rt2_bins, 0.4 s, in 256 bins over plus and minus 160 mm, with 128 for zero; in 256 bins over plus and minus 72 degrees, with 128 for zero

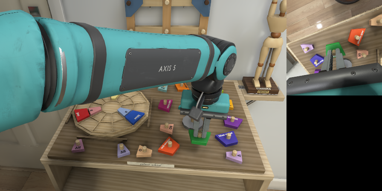R 540 -322 82, 0 0 -100, 3 100 0, 10. Camera 81 -276 541, 78 18 -60, 20 -98 -4

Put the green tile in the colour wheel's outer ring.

0 171 179 135 129 128 100 255
